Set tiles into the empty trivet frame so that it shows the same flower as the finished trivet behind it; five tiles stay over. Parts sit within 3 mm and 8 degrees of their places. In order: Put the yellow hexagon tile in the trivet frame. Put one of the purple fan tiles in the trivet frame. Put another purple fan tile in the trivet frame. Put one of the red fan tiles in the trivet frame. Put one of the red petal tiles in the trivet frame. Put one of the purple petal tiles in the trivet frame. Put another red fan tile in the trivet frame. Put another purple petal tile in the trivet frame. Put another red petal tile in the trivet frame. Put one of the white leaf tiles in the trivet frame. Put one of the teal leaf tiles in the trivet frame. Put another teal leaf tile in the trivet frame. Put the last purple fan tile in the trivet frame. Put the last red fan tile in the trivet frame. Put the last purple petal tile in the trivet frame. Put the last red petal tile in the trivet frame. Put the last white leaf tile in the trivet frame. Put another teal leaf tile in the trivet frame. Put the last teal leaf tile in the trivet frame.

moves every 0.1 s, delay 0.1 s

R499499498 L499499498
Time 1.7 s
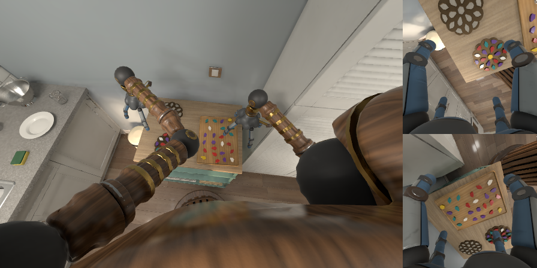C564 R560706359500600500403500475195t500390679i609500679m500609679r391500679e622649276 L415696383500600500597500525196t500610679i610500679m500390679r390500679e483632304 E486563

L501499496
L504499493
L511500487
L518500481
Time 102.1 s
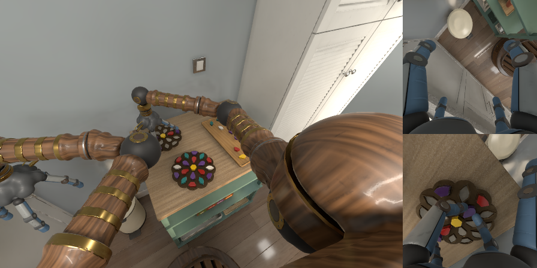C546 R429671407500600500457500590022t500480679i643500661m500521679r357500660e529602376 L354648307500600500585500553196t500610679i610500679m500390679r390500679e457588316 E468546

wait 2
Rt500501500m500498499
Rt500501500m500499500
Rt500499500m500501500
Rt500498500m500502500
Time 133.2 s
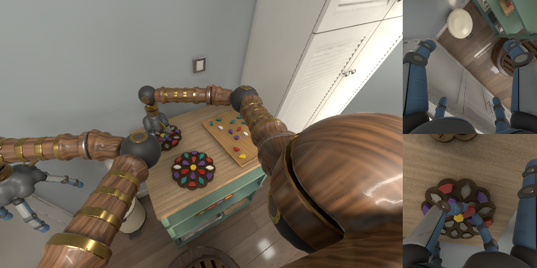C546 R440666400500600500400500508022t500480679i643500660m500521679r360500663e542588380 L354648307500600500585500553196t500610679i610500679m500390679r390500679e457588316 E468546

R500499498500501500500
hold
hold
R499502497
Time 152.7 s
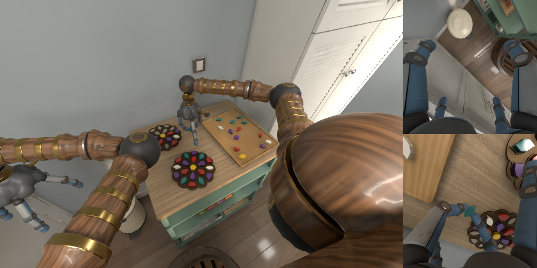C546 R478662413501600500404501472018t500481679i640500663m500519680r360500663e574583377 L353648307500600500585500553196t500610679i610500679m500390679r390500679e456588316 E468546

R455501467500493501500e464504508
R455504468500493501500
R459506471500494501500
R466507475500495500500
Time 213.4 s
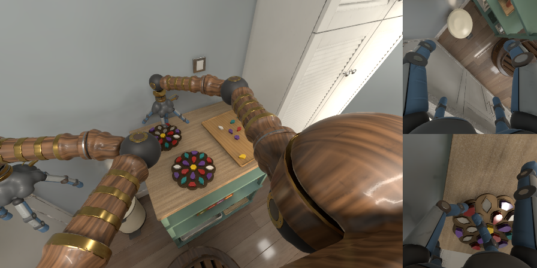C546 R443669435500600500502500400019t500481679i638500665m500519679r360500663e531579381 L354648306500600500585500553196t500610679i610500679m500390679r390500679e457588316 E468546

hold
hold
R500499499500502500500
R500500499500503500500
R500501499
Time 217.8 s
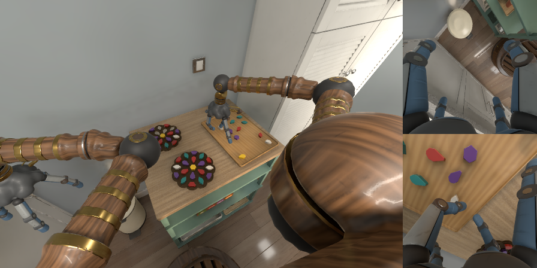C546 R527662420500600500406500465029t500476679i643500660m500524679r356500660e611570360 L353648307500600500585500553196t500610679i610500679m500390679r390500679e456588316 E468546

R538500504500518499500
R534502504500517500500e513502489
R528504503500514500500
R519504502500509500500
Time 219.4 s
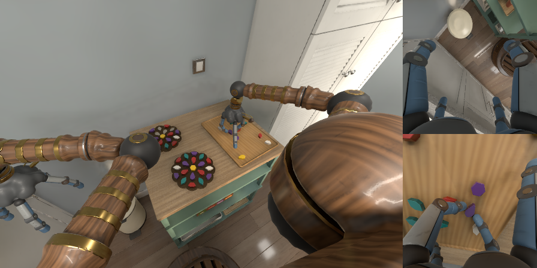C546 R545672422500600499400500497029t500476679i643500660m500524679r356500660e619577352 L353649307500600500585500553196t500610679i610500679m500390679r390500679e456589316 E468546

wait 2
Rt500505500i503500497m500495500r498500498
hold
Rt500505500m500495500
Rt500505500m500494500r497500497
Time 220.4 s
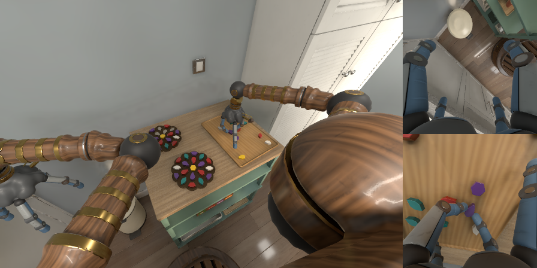C546 R545672422500600499400500497021t500479679i643500660m500520679r359500662e619577352 L353649307500600500585500553196t500610679i610500679m500390679r390500679e456589316 E468546

R497482499i497500503m500499499
R491482499500501500500e493490507
R481485499500503500500
R470489500500504500500i499500500
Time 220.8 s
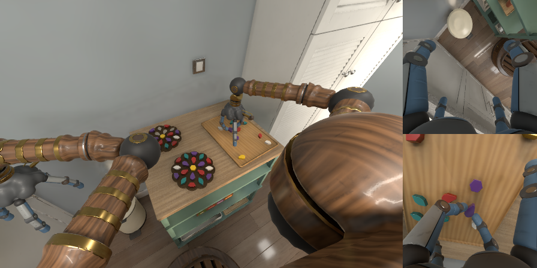C546 R542666422500600500400500498022t500479679i641500662m500520678r361500663e617573354 L353649307500600500585500553196t500610679i610500679m500390679r390500679e456589316 E468546

R459495500500504500500i501500499
R450497501500505500500i501500499e467503525
R446498501500506500500i499500501e463502526
R446498501501506500500m500498500e459504526
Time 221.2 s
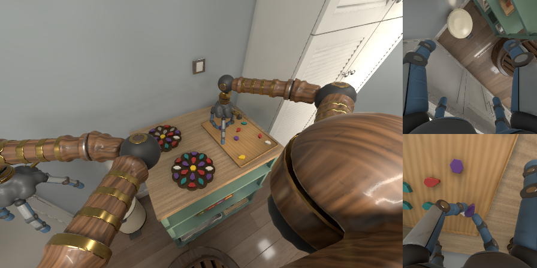C546 R523663423500600499400500506022t500479679i641500662m500521678r361500663e604573364 L353649307500600500585500553196t500610679i610500679m500390679r390500679e456589316 E468546

R446498500501506500500t500502499e459506523
R446499500500506501500e458505521
R446499500500506501500
R446499500501506500500
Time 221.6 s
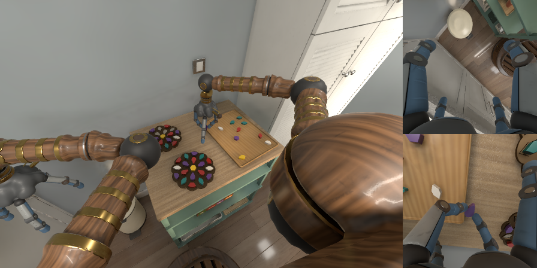C546 R500664423500600499401500515022t500480679i639500663m500521679r361500663e586575373 L353650306500600500585500553196t500610679i610500679m500390679r390500679e456589316 E468546

R446499500501506500500e451505517
R446499501500506500500e449503515
R446498501500506501500e450504512
R446498500501506501500e450506509
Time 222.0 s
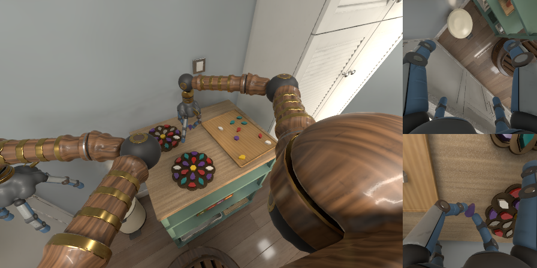C546 R476663424501600499403501525021t500480678i639500663m500521679r361500663e566576380 L354649306500600500585500553196t500610679i610500679m500390679r390500679e457589316 E468546

R447501500501506500500e446506507
R447505500501506500500e445508504
R451507500501505501500e450510501
R459507500501504501500e457507499
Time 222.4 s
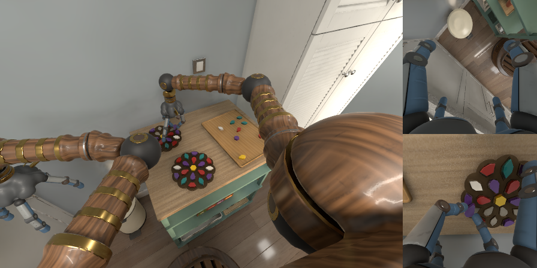C546 R453665425501600499406501534021t500480678i639500663m500521679r361500663e544579382 L354649306500600500585500553196t500610679i610500679m500390679r390500679e457589316 E468546

R472505500501503500500e466507498
R486502499e481505498
R495500499501501501500
hold
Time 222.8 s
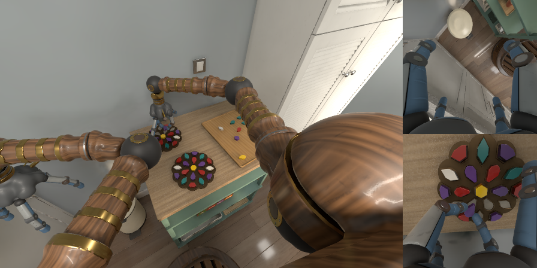C546 R443668426501600499407501537021t500480678i639500663m500521679r361500663e536580381 L354649306500600500585500553196t500610679i610500679m500390679r390500679e458589316 E468546

hold
hold
hold
R499502496500499500500
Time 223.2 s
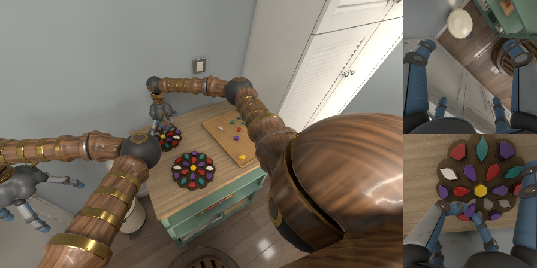C546 R442668426500600499407500538021t500480678i639500663m500521679r361500663e536580381 L354649306500600500585500553196t500610679i610500679m500390679r390500679e457589316 E468546

R499505494500498500500
R499506495
R500504498
R500503499
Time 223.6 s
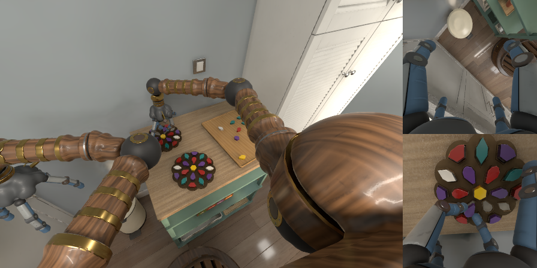C546 R442670425500600499407500536021t500480678i639500663m500521679r361500663e536582381 L354649306500600500585500553196t500610679i610500679m500390679r390500679e457589316 E468546

hold
hold
hold
R500499498
R499500498
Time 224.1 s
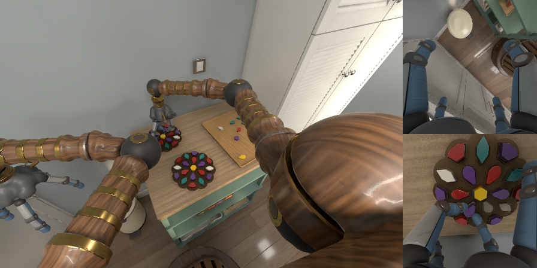C546 R442671425500600499407500536021t500480678i639500663m500521679r361500663e536582381 L354649306500600500585500553196t500610679i610500679m500390679r390500679e457589316 E468546

R499502498
R500502498
R500501498
Rt500501500m500497498
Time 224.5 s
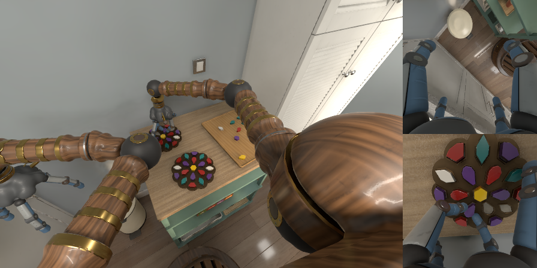C546 R442672424500600499407500536021t500480678i639500663m500521679r361500663e535583381 L354649306500600500585500553196t500610679i610500679m500390679r390500679e457589316 E468546

hold
hold
Rm500499500r499500499
Rt500501500m500501501r499500500
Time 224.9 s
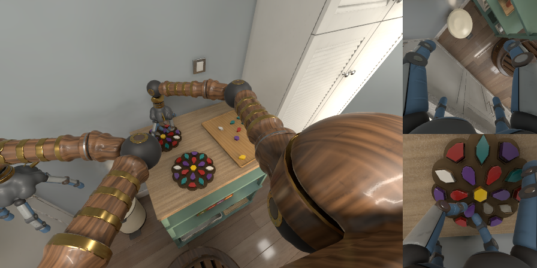C546 R442672424500600499407500536021t500479679i639500663m500520679r361500664e535583381 L354649306500600500585500553196t500610679i610500679m500390679r390500679e457589316 E468546

Rt500499500m500502501
Rt500498500m500502500r499500499
Rt500497499m500503499
Ri502500498m500503500r498500499
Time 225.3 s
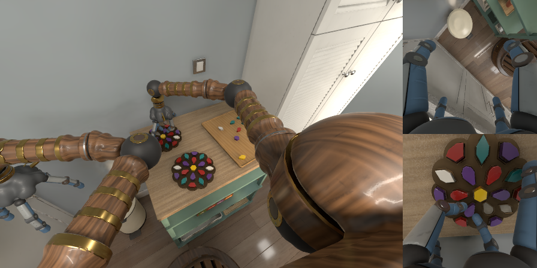C546 R442672424500600499407500536025t500477679i639500663m500522679r361500663e535583381 L354649306500600500585500553196t500610679i610500679m500390679r390500679e457589316 E468546

Ri504500496m500502500r496500497
Ri505500495r495500496
Ri505500496
Rr497500497
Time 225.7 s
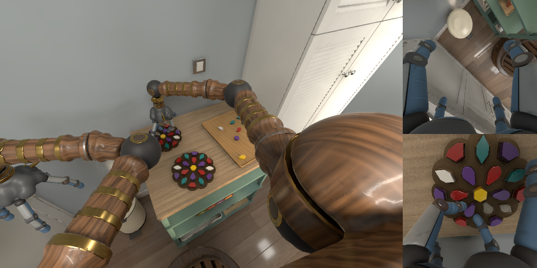C546 R442672424500600499407500536028t500476678i644500659m500524679r356500660e535583381 L354649306500600500585500553196t500610679i610500679m500390679r390500679e457589316 E468546

R500495499i502500499r498500498
R500487499
R503482499
R508482498e504489502
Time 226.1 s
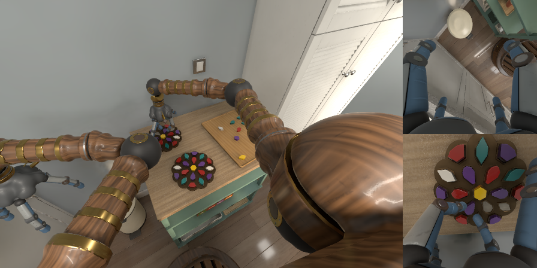C546 R442668425500600499407500536028t500476678i646500658m500524679r355500658e536581381 L354649306500600500585500553196t500610679i610500679m500390679r390500679e457589316 E468546

R517485499e512492502
R528489500e524495501
R538494500
R545497500
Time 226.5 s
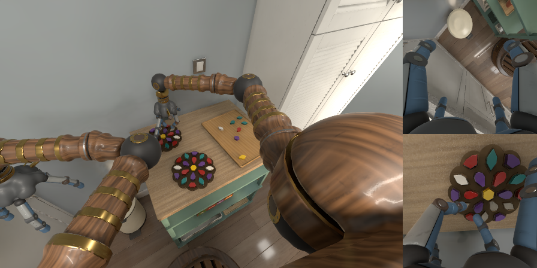C546 R454663425500600500407500536029t500476678i646500658m500524679r354500658e548577382 L354649306500600500585500553196t500610679i610500679m500390679r390500679e457589316 E468546

R549499500e539501497
R550499500e540499495
R550499500e540499493
R550499500e540499491
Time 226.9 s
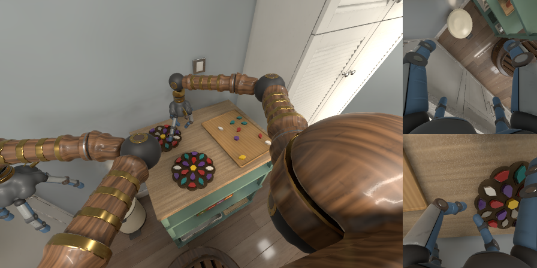C546 R475663425500600500407500536029t500476678i646500658m500524679r354500658e568576379 L354649306500600500585500553196t500610679i610500679m500390679r390500679e457589316 E468546

R549499500500499499500
R549499500
R550499500e535501487
R550499500e536498485
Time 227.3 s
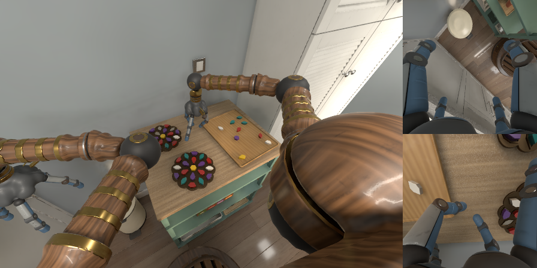C546 R497663426500600500406500535029t500476678i646500658m500524679r354500658e587576373 L353649306500600500585500553196t500610679i610500679m500390679r390500679e456589316 E468546

R550499500e533498485
R550499500e533499483
R550498501500499500500e532499482
R549499500e528499483
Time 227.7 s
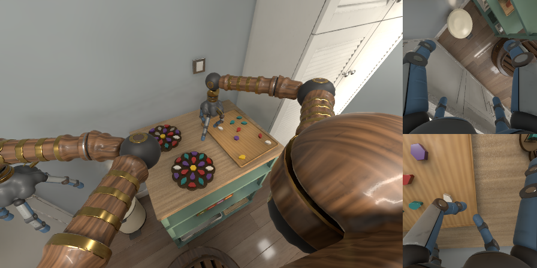C546 R519663427500600500406500534029t500476678i646500658m500524679r354500658e603574365 L353649306500600500585500553196t500610679i610500679m500390679r390500679e456589316 E468546

R550499500e527498482
R550498500
R549499500
R549500500
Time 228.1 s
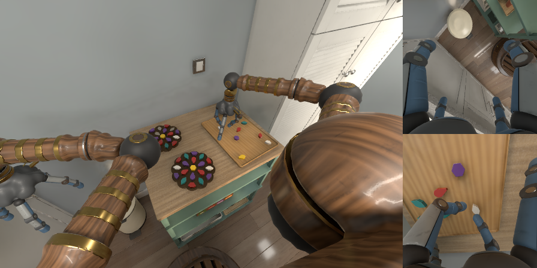C546 R541663427499600500406499534029t500476678i646500658m500524679r354500658e616574355 L353649306500600500585500553196t500610679i610500679m500390679r390500679e456589316 E468546

R545502500e518500484
R538504500500499499500e512499489
R526503500
R513502499
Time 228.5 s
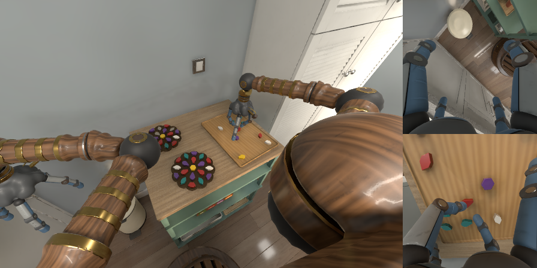C546 R558665428500600500406500533029t500476678i646500658m500524679r354500658e623573348 L353649307500600500585500553196t500610679i610500679m500390679r390500679e455589316 E468546

R505500499
hold
hold
hold
R499505496500501500500
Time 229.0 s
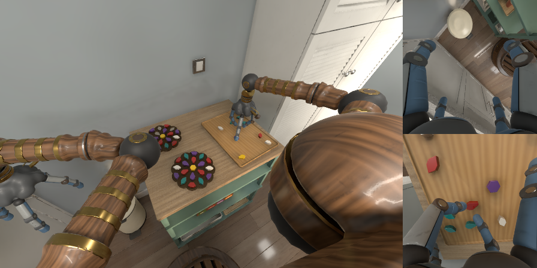C546 R559665428500600500406500533029t500476678i646500658m500524679r354500658e624573348 L353649307500600500585500553196t500610679i610500679m500390679r390500679e456589316 E468546

R499511495500502500500
R500513496
R500511498
R500507499
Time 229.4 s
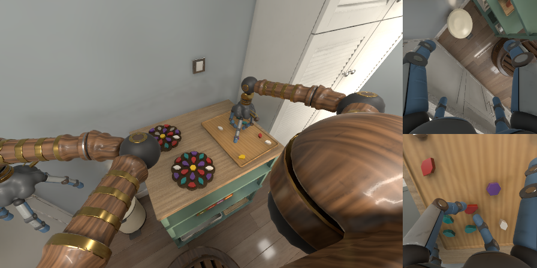C546 R559670427500600500406500535029t500476678i646500658m500524679r354500658e624577347 L353649307500600500585500553196t500610679i610500679m500390679r390500679e456589316 E468546

R499503499
hold
hold
hold
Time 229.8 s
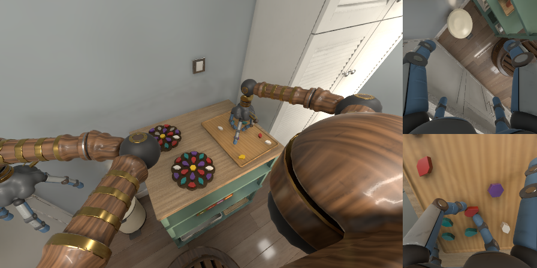C546 R559672427500600500406500535029t500476678i646500658m500524679r354500658e624578348 L353649307500600500585500553196t500610679i610500679m500390679r390500679e456589316 E468546

Rt500504501m500495500
hold
Rt500505500m500494500
Rt500506500m500494500
Rt500502499m500497498r501500501
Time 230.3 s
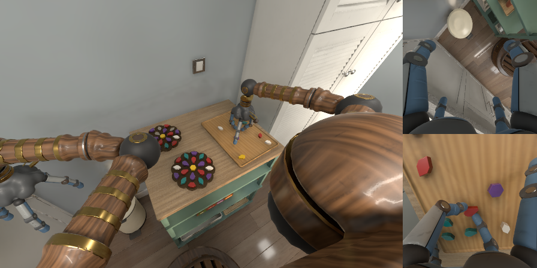C546 R559672427500600500406500535021t500480679i646500658m500521680r354500658e624578348 L353649307500600500585500553196t500610679i610500679m500390679r390500679e456589316 E468546

Ri498500502r503500503
R500495498i497500502m500497497r505500504
R500487499i497500502r503500503e498492503
R497482498500499500500
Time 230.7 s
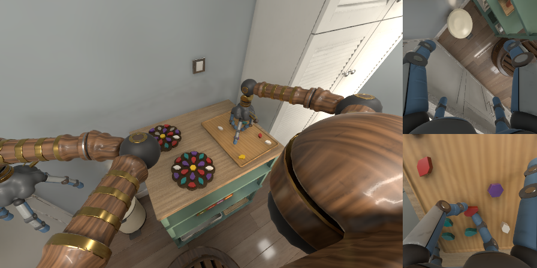C546 R559670427500600500406500535021t500480679i643500660m500520679r358500661e624576347 L353649307500600500585500553196t500610679i610500679m500390679r390500679e456589316 E468546

R492481497500497500500i497500502r502500501
R484485496500494500500i497500503m500498499r501500500
R474490494500490500500
R464494491500486500500r501500501e484499515
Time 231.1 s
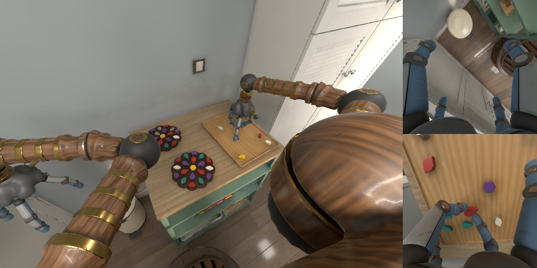C546 R554664426500600500404500528021t500479679i640500662m500520679r360500662e622573350 L353649307500600500585500553196t500610679i610500679m500390679r390500679e456589316 E468546

R457497490500483500500e479499519
R453499490500482500500e475500522
R453500490500482500500e475502521
R453498491500481500500e473503521
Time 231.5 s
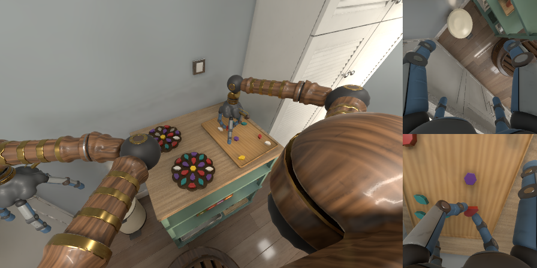C546 R535664422501600500400501503021t500480679i639500663m500520679r361500663e613573358 L353650307500600500585500553196t500610679i610500679m500390679r390500679e456589316 E468546

R452497491500481501500e471502521
R451498492500482501500
R451499493500482500500
R451499494500482500500
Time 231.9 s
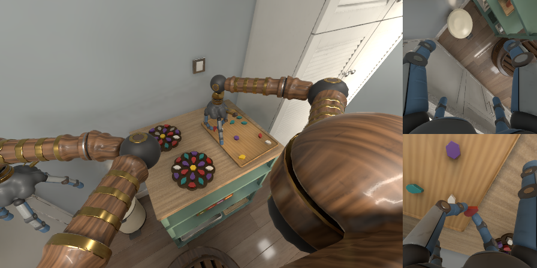C546 R514663419500600500403500475021t500480679i639500663m500520679r361500664e600573367 L353649307500600500585500553196t500610679i610500679m500390679r390500679e456589316 E468546

R451499494500482501500e461503520
R450499495501482501500e459502519
R449498496501481500500e456503518
R449498497500481500500e456502516
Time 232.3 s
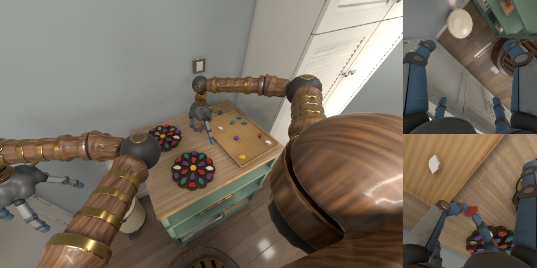C546 R493664418500600500414500449021t500480679i639500663m500520679r361500664e583574375 L353649306500600500585500553196t500610679i610500679m500390679r390500679e456589316 E468546

R449498498500482501500e455503514
R448499499501482501500e453506512
R448499500501482501500e449503511
R448499500501482500500
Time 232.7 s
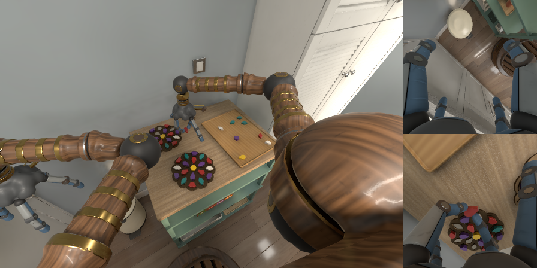C546 R470664418500600499432500427021t500480679i639500663m500520679r361500664e563575380 L354649306500600500585500553196t500610679i610500679m500390679r390500679e457589316 E468546

R447498501501482500500
R446501502501482501500
R446505502501482501500e442508500
R451507502501483501500e447508497
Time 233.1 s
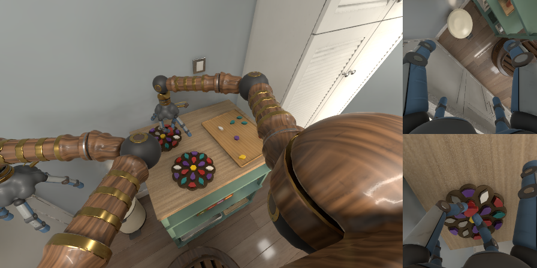C546 R447664419500600499455499411021t500480679i639500663m500520679r361500664e540576382 L354649306500600500585500553196t500610679i610500679m500390679r390500679e457588316 E468546

R459507501501486501500e455508495
R472505501501491501500e465506496
R486502500501495501500
R496499499
